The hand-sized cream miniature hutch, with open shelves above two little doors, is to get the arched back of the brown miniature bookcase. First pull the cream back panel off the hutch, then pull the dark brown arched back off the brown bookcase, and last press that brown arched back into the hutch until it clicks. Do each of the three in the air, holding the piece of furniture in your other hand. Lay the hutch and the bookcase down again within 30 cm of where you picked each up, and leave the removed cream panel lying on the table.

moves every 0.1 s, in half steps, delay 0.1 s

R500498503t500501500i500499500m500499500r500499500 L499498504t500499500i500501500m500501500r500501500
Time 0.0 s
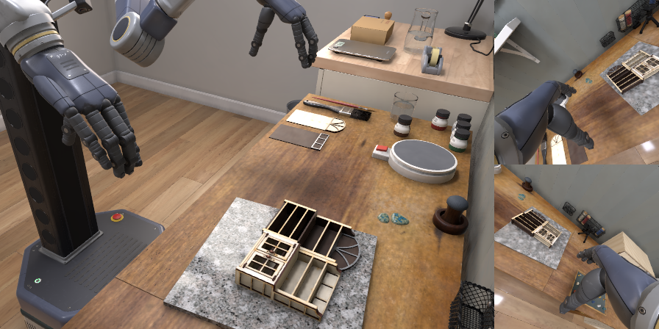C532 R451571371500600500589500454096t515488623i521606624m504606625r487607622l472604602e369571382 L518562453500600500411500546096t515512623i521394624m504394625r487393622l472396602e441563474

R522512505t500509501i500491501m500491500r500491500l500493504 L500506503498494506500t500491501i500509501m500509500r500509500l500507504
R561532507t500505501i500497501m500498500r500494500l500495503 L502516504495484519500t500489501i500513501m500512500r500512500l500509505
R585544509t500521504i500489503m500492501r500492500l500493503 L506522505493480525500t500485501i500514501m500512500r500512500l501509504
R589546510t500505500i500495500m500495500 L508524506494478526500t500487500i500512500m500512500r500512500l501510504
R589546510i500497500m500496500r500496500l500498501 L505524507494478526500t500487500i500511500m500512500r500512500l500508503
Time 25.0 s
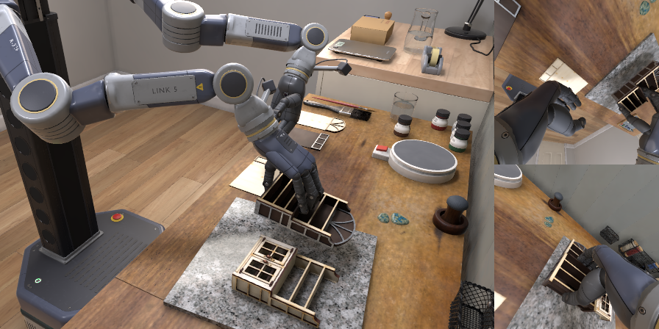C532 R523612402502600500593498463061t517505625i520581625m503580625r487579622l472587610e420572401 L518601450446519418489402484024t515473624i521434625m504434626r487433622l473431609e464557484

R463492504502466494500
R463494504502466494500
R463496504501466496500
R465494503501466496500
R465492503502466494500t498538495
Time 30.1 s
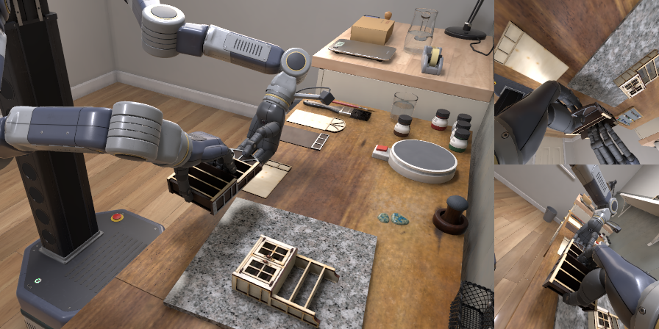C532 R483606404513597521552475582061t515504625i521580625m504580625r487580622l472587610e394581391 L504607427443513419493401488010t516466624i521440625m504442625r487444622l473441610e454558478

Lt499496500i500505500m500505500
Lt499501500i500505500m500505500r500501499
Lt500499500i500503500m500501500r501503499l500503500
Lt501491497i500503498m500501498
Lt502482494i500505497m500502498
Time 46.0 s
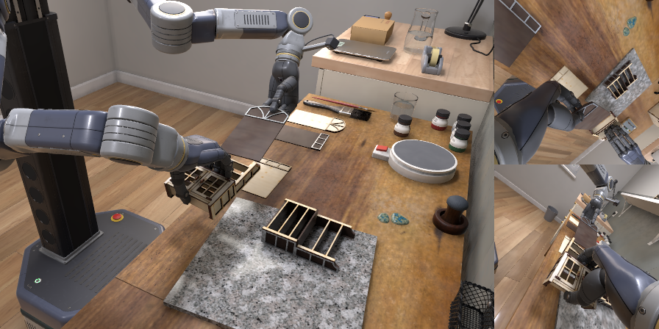C532 R481607402513597520552476582060t515508624i521584625m504583625r488583622l473583609e394582392 L519596459454522414474404489000t516462624i521446625m505448625r487450622l473449610e459556480

L510498490500512503500
Ri499475496l499498500 L512498489500512503500t498482493r500501500
L510500490500510500500
L507500491501508498500
Rl500497501 L503504490507502495500
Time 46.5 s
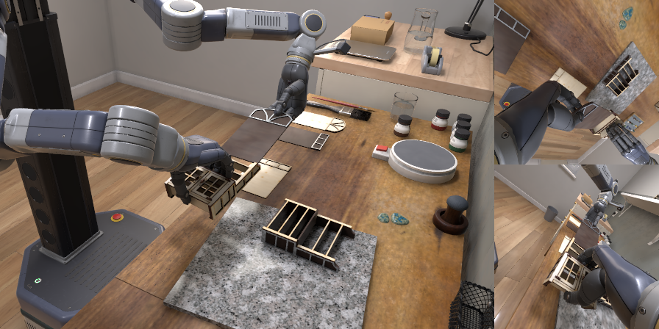C532 R482607402513597520552476582060t515508624i521584625m504583625r488583622l472583609e394582392 L521596456445522419474404491000t516462624i521446625m505447625r487449623l473449610e464556483

L497508490512496489500r500503499
L494508488509496492500
Rl500498500 L494506488504498498500
L497502495
hold
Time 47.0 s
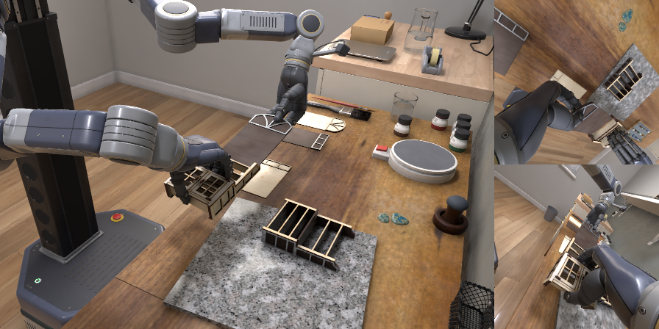C532 R481607402513597520552476582060t515508624i521584625m504583625r488583622l472583609e394582392 L521598452447530420470406484000t516462624i521446625m505448625r487450622l473449610e462556482

hold
hold
R498498503501500498500
hold
hold
hold
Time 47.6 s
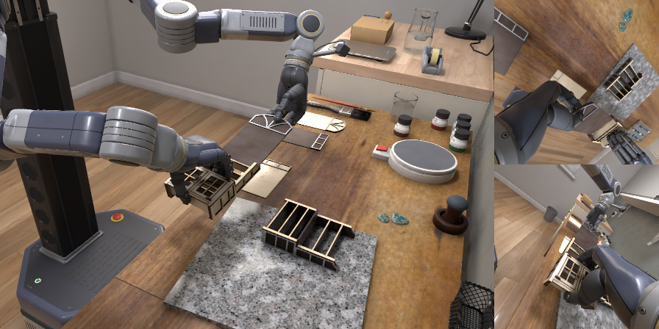C532 R481607402513597521552475582060t515508624i521584625m504583625r488583622l472583609e394582392 L521598452448530420470406484000t516462624i521446625m505448625r487450622l473449610e461556482

L494500498
L489502491502500501500
L489502488
L489502488502500501500
hold
hold
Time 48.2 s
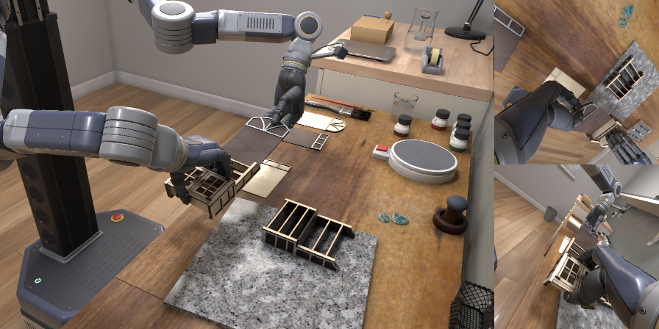C532 R481607402513597521552475582060t515508624i521584625m504583625r488583622l472583609e394582392 L519599450447531421470406483000t516462624i521446625m505448625r487450622l473449610e460557481

hold
hold
L491502493
L482504481
L479504475
L480506474e485496490
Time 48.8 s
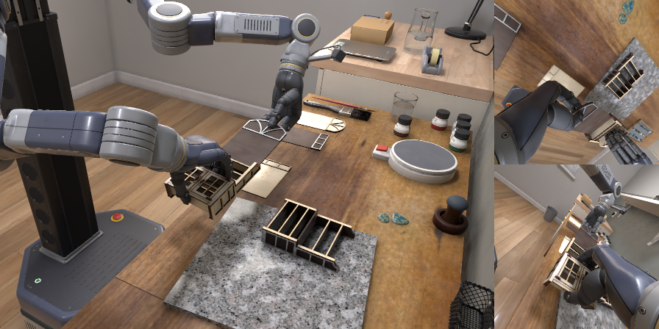C532 R482607402513597521552475582060t515508624i521584625m504583625r488583622l472583609e394582392 L518600448447531421471406483000t516462624i521446625m505448625r487450622l473449610e458557480

L477508471499500502500
L473508466
L472508465499500502500
L470508464498500503500
L470508464498502503500
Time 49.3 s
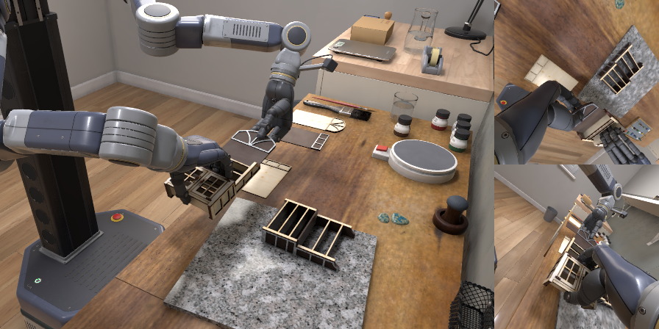C532 R481607402513597521552475582060t515508624i521584625m504583625r488583622l472583609e394582392 L511602438447530421472405484000t516462624i521446625m505448625r487450622l473449610e452557477

L473510463
R500498503t500542490l501497500 L473510463497500500500
L473508466496500502500
L482504481
hold
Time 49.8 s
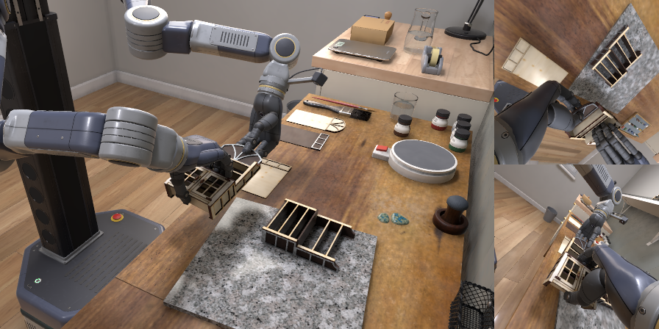C532 R481607402514597521552475582060t515508624i521583625m504583625r488583622l473582609e394582392 L504605427445527421473405486000t516462624i521446625m505448625r487450622l473449610e446559475

L500498503500500500500
hold
hold
L497498500498500503500t500479491i499513494m500507496r501503498
L496498499495502503500t502467483i498520490m500510494r501504498
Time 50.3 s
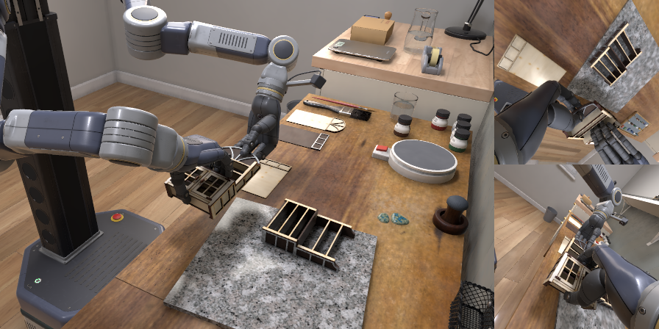C532 R482607402513597521552475582060t515508624i521583625m504583625r488583622l473582609e394582392 L503605426445526421474404486000t516462624i521446625m505448625r487450623l473449610e446559475

L494500495t503465481i498521489m500511494r502505498
L491502493499500502500t503465481r502506497l500501500
L487500487
L486500486
L482502483
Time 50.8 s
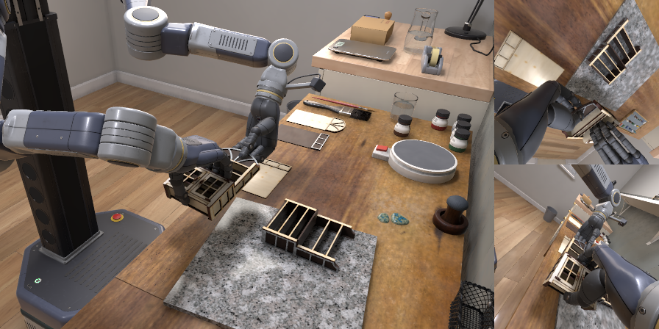C532 R481607401513597521552475581060t515507624i521582625m504582625r488582622l473582609e394582392 L502606425445524420475404488000t516461624i522446625m502448624r488450622l473450610e446559475

L481502482e495494496
Rt500545490i500479496m501488496r500493499l500498500 L482498483t502465481i497522489r500505498
L484496488
L490496497
L496494505
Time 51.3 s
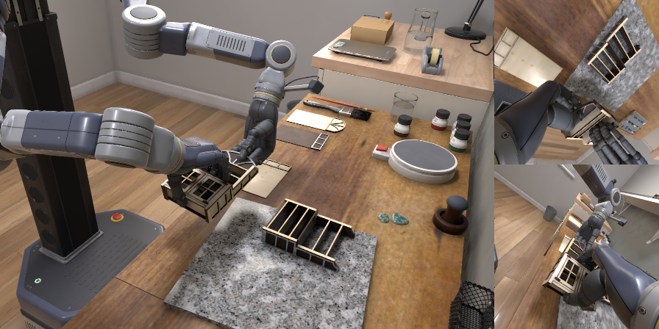C532 R481607400513597521553476581060t515506624i521581625m505581625r487580622l473580609e394582392 L502606423445524420475404488000t516461623i522446625m502448624r487451622l473450610e445558474

L496496502499502502500
L494496498
hold
hold
Lt501468484i498520491m503510495
Lt499476489i498516493m503508496
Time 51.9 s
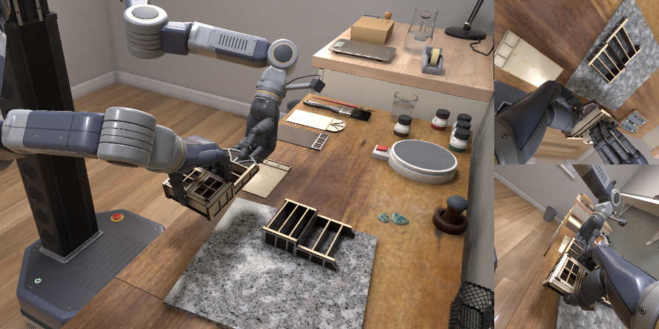C532 R481607401513597521553475581060t515506624i521581625m505581625r487581622l473581609e394582392 L502606424444524420475404488000t516461623i521446625m502448624r487450622l473450610e446558475

Lt498483493i499512495m502506497r501504499
Lt497490497i500508497m500504498r501503499
Lt497493498i501507498m500503499r501502499
L494498498t498494498i500505498m500502499
L494496501t498495498i500504498
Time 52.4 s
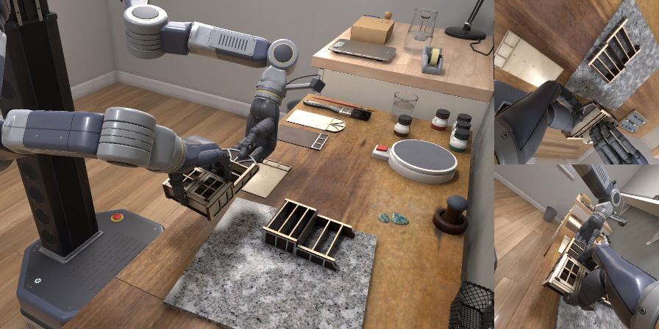C532 R481607401513597521552475581060t515506624i521581625m505581625r487581622l473581609e394582392 L502606424444524420475404488001t515462624i521446625m504448625r487450622l473450610e446558475

L498496506t499496499i500504499r500501499
L501496508t499497499i500503499m500501499
L503496510r500501500
L504496511t499497500i500503499m500501500
L507496511t499498500
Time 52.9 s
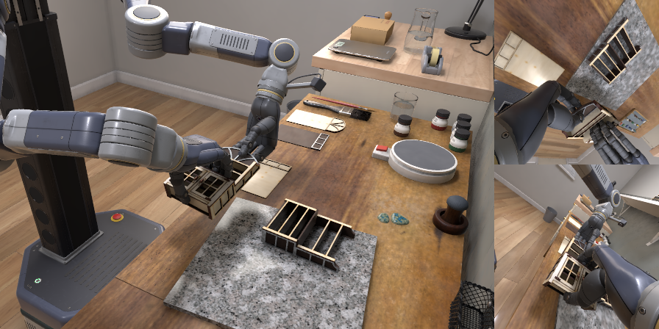C532 R481607402514597521552475582060t515507624i521582625m505582625r487581622l473581609e394582392 L502606425444523421476404489002t515463624i521445625m504447625r487450622l473450610e447558475

L505496509i500502500
Rt501543491i500476496m500486497l499497501 Li500502499
hold
Lt501498499
Lm500501499
Rl500498500 Lt500499500i500501500m500501500r500501500
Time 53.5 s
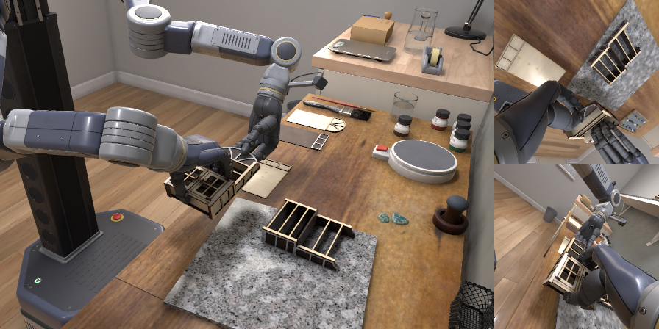C532 R482607402514597521552475582060t515507624i521583625m504582625r487582622l472582609e394582392 L503605426444523421476404489003t515464625i521445625m504447626r487450623l473450610e448558475

Lt500501500i500499500m500499500r500499500l500499500
Lt499502500i500498500m500498500r500497500l500497500
Lt500504500i500497500m500496500r500496500l500496500
Lt500505500i500496500m500496500r500496500l500495500
Lt500508500i500490500m500489500r501485499l500484500
R499498504497500500500 Li500492500r501485500
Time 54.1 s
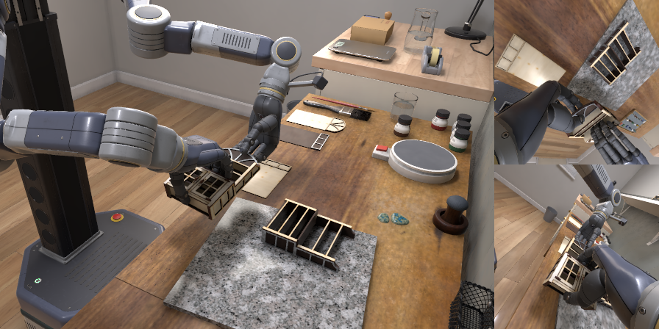C532 R481607402513597521552475582060t515507624i521582625m504582625r487582622l472582609e394582392 L504605427444523420476404489011t515467625i522441626m504443626r487446623l473446610e448558475

Lt500504500i499495500r501490499l500490500
R499496502500500500500 Ll500496499
Lt501500500r500501499
hold
R499498504 L501498506
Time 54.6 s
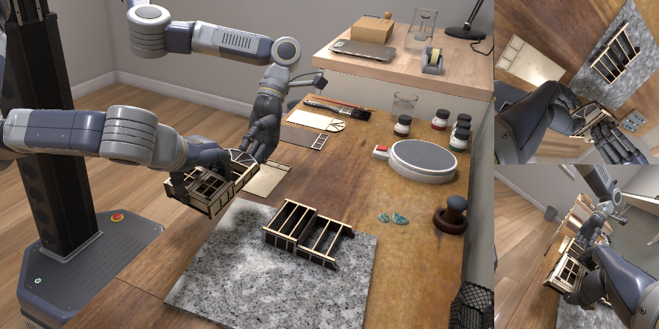C532 R481607402513597520552476582060t515507624i521582625m504582625r487582622l472582609e394582392 L504605427444523421476404489025t515473625i521433626m504433626r488433622l473432609e448558475

L511494522
L524488537
L532482546
R502498501500502500500 L534478553
R512500492499516502500 L541470561
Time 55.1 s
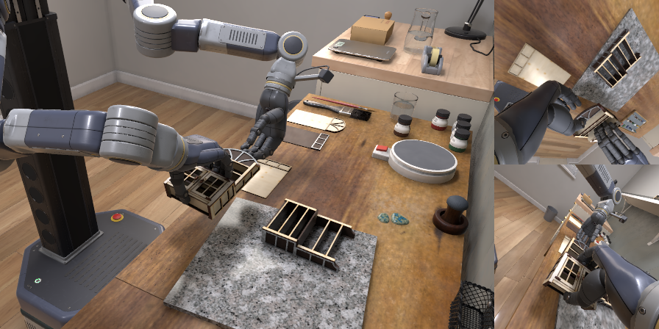C532 R481607402513597520552476582060t515507624i521582625m504582625r487582622l472582609e394582392 L507603432444523420476404489025t515473625i521433626m504433626r488433622l473431609e452558477

R522502482499530504500 L546462567e549478521
R525502479498536506500 L548458571
R525502479498536506500 L544462566
R526502477499536504500 L526476541
R527502478498536503500
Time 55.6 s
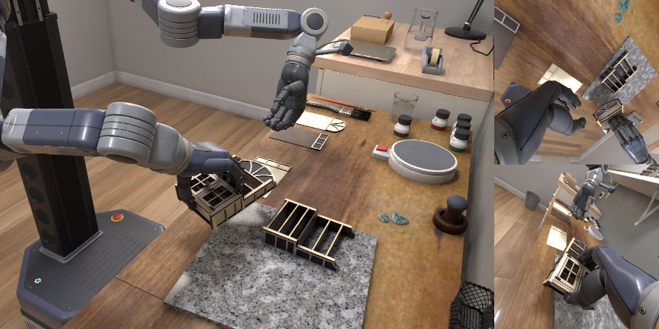C532 R487608397513598516572479566060t515507624i521582625m504582625r487582622l472582609e394583393 L521593451444523420476404489025t515473625i521433626m504433626r488433622l473431609e464553483

R527500478496536505500 L499498502
R526500477496536505500e504494495
R526502477498536503500e504492495
R527502478499536504500
R526502480498536506500
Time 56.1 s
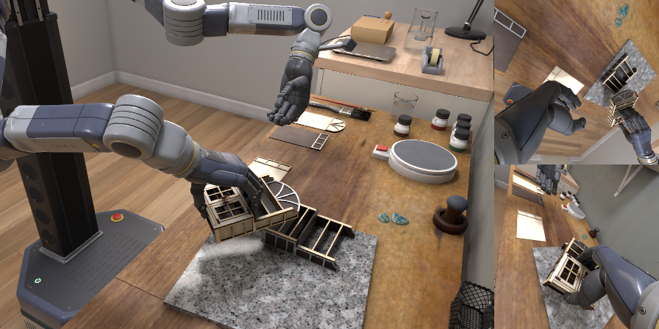C532 R495609390513599509592484537060t515507624i521582625m504582625r487582622l472582609e394583392 L522592452444523421476404489025t515473625i521433626m504433626r488433622l473431609e466553484

R526502480496536505500
R526502480496536505500
R527502478496536505500
R527502478498536503500
R527502478499536504500
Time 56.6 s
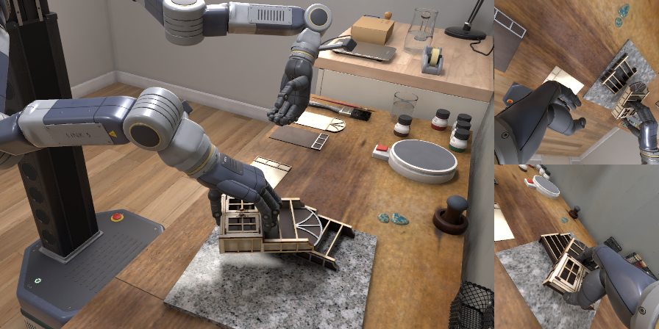C532 R503610383510599503599490503060t515507624i521582625m504582625r487582622l472582609e398580392 L522593452444523421476404489025t515473625i521433626m504433626r488433622l473431609e466553484

R527502478498536506500
R527502478496536505500
R525504479498534503500
R522510482498532503500
R516522487498524503500
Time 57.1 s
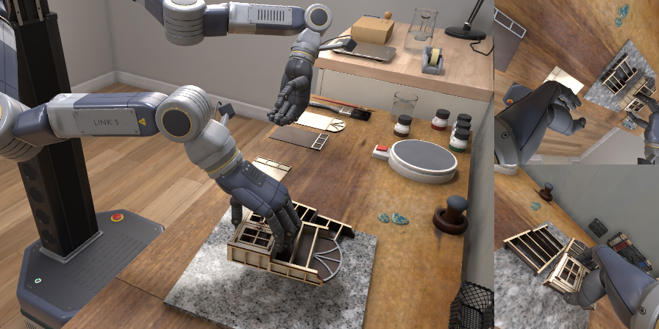C532 R511612376505600499595495469060t515507624i521582625m504582625r487582622l472582609e407576394 L522593452444523421476404489025t515473625i521433626m504433626r488433622l473431609e466553484

R509536495499514502500e518498509
R504548498499506502500e508506509
R500550500e504512511
R498542503e501512511
R498526503
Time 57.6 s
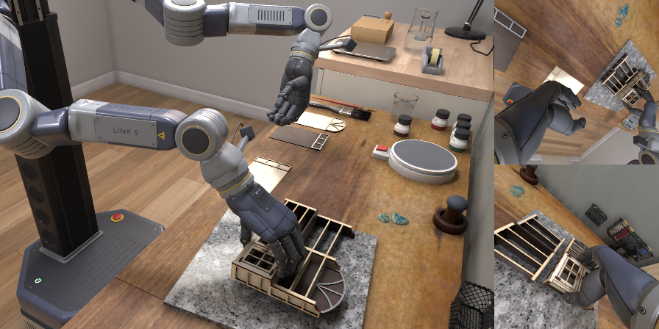C532 R514623374503600498590497457060t515507624i521582625m504582625r487582622l472582609e411577397 L522593452444523421476404489025t515473625i521433626m504433626r488433622l473431609e466553484

R498512503
hold
hold
hold
Rt500523498i499488499m500493499r501496499l500499500
Rt501500500i500499500m500499500r500499500l500499500
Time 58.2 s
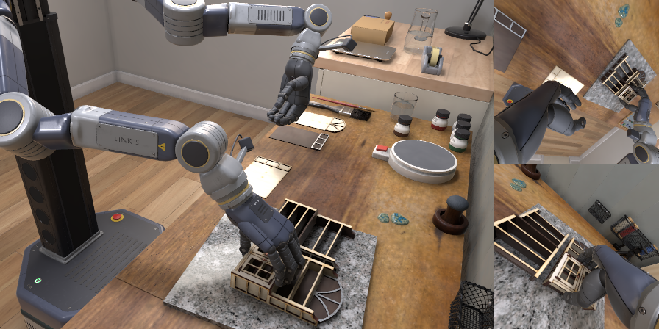C532 R514627374503600498590497458060t515507624i521582625m504582625r487582622l472582609e410578398 L522593452444523421476404489025t515473625i521433626m504433626r488433622l473431609e466553484

Rt500499500i500501500m500501500r500502500l500502500
R499498502t500498500i500503500m500503500r500503500l500503500
Rt499497500i500504500m500504500r500504500l500503500
Rt499494500i500508500m500508500r500508500l500507499
Rt499492500i500509500m500509500r500511500l500509498
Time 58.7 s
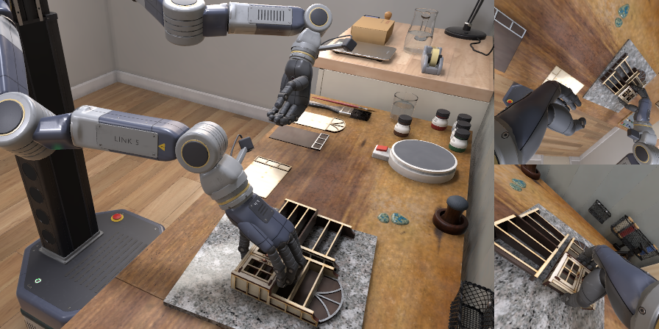C532 R514627374503600498590496458069t516503624i521587625m504586625r487586622l472585609e410578398 L522593452444523421476404489025t515473625i521433626m504433626r488433622l473431609e466553484

Rt499495500
Rt500499500
Rr500501500
R498486503
R498466503t500501501
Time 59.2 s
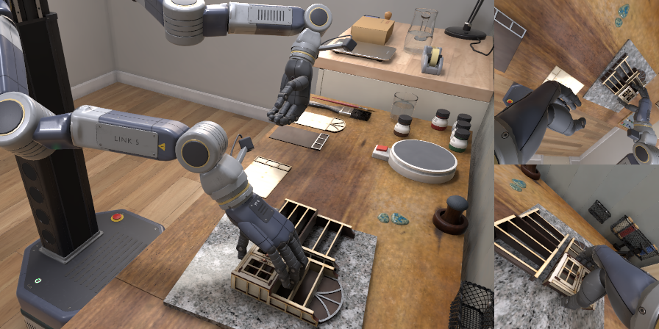C532 R514627374503600498590497458082t515498624i521595625m504594625r487596622l473594607e410578398 L522593452444523421476404489025t515473625i521433626m504433626r488433622l473431609e466553484

R496452502
R495446503
R486442504
R472438506
R458434510e472492478
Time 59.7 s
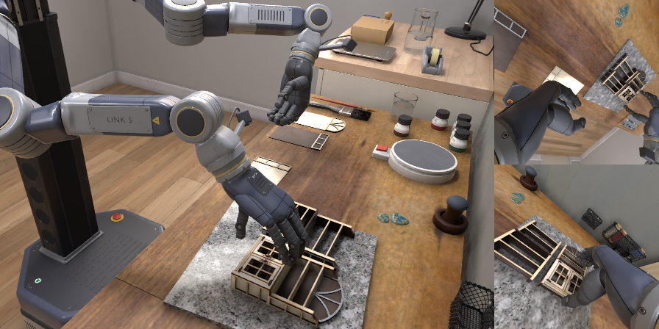C532 R512615374503600498590496458081t515498625i521595625m504594625r487595622l473594607e409576395 L522593452444523421476404489025t515473625i521433626m504433626r488433622l473431609e466553484

R447428512e466490475
R443426514e466490478
R442424515e469490481
R454442512e478490485
R478474505
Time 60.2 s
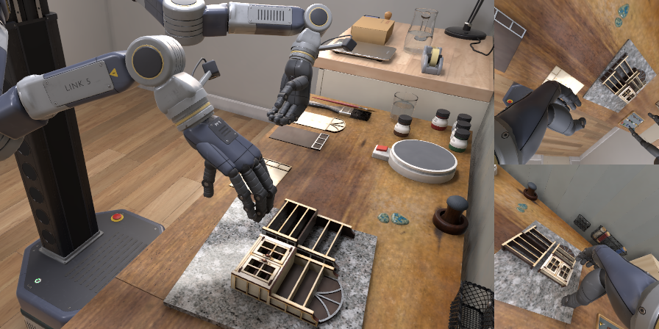C532 R497593377504600497590495457081t515499625i521595625m504594625r487595622l473594607e400574389 L522592452444523421476404489025t515473625i521433626m504433626r488433622l473431609e466553484

R495494503
hold
hold
hold
hold
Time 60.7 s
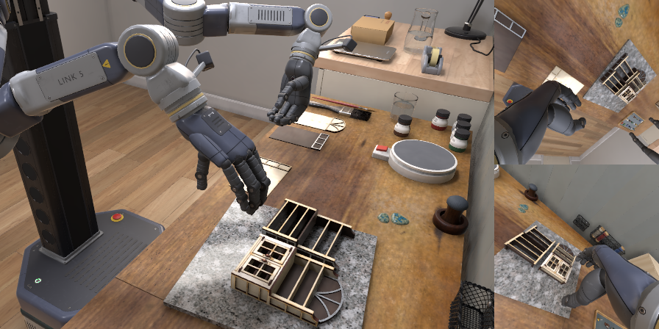C532 R496592377503600498590496458081t515499625i521595625m504594625r487595622l473594607e398573388 L522593452444523420476404489025t515473625i521433626m504433626r488433622l473431609e466553484

hold
hold
hold
hold
hold
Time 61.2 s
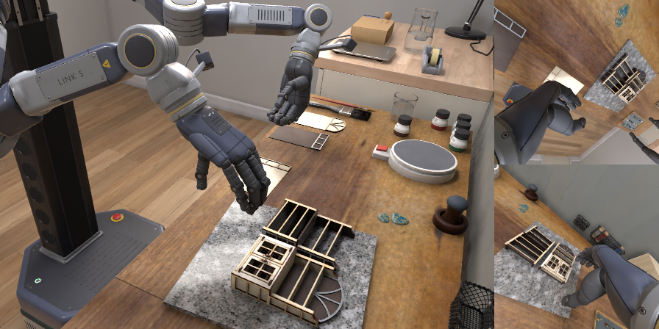C532 R496592377503600498590497458081t515499625i521595625m504594625r487595622l473594607e398573388 L522593452444523421476404489025t515473625i521433626m504433626r488433622l473431609e466553484

done
